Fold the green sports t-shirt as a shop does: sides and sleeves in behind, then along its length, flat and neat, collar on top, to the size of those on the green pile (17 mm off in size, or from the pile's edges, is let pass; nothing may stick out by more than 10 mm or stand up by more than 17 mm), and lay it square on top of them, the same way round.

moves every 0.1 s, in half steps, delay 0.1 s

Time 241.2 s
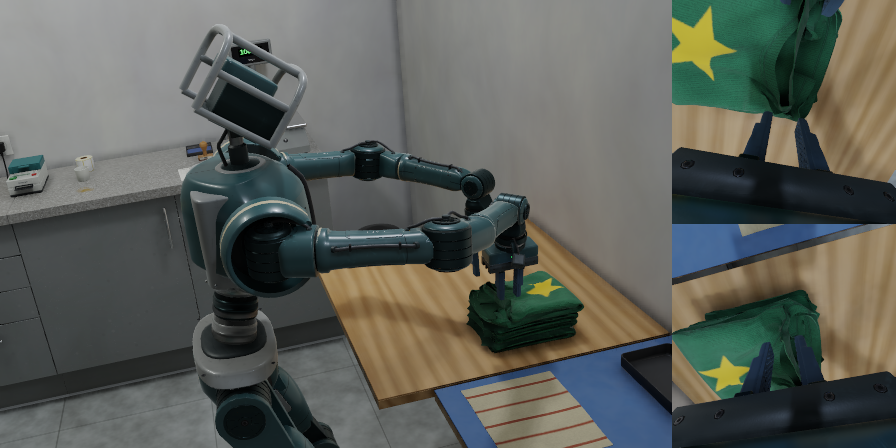C522 R576705622498599510402500478028e536638555 L568705650502599490402500478029e506646700

R500510500 L500510500
R500510500 L500512500
R500510500 L500512500
R500510500 L500510500e500496500
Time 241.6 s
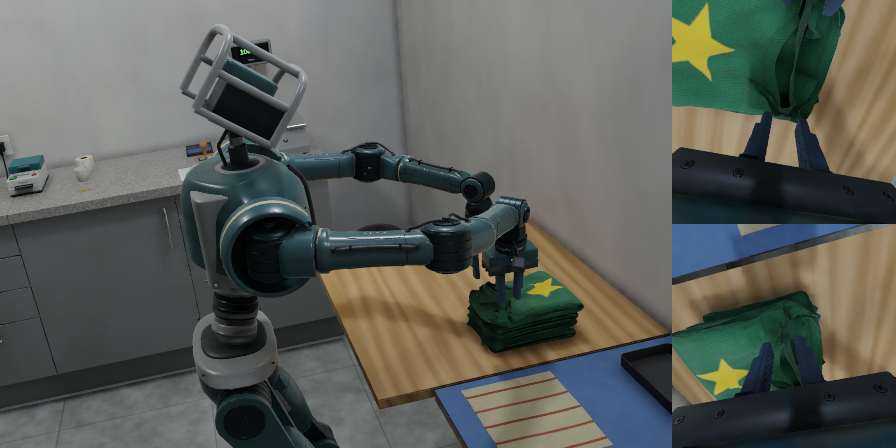C522 R576708622498599510402500478028e536639555 L568708650502599490402500478029e505647700

R500510500 L500510500
R500510500 L500510500
R500512500 L500510500
R500512500 L500510500
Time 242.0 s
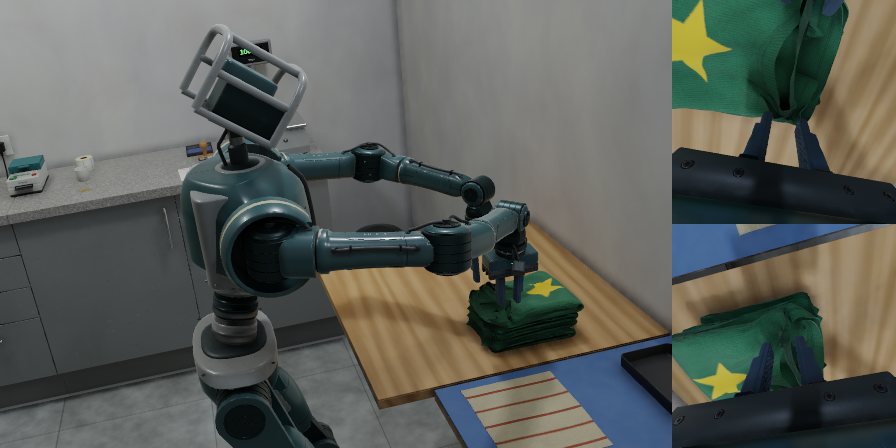C522 R576709622498599510402500478028e536640555 L568710650502599490402500478029e506647700

R500510500 L500510500
R500510500 L500510500
R500510500 L500510500
R500510500 L500510500
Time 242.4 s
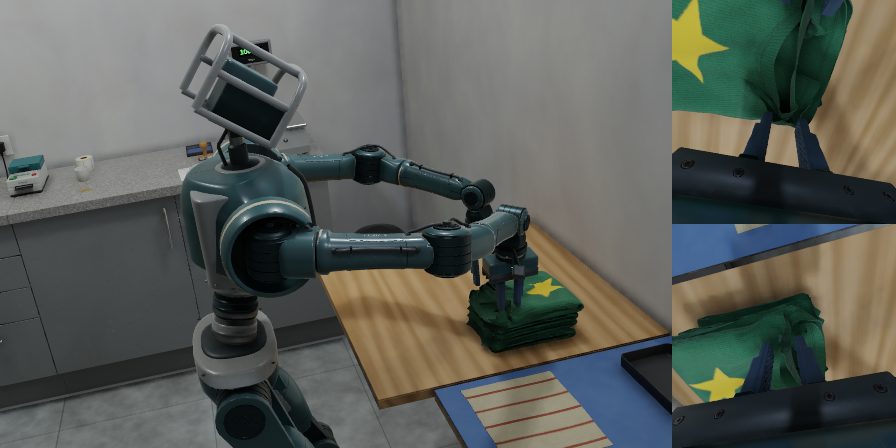C522 R576712622498599510402500478028e536641556 L568712650502599490402500478029e505648700

R500510500 L500510500
R500510500 L500510500
R500510500 L500510500
R498512500 L498510500
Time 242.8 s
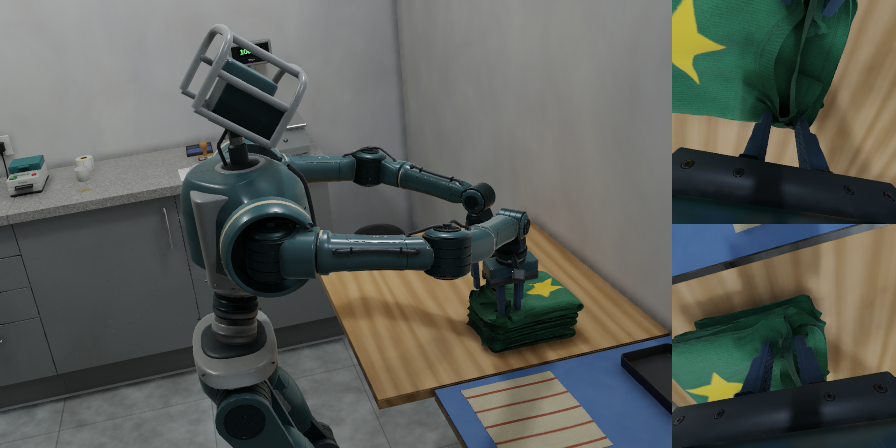C522 R576714622498599510402500478028e536643556 L568714650502599490402500478029e505649699

R498512500 L498512500
R500510500 L500512500
R502510500 L502510500500500500497
R500510500 L500510500500500500496
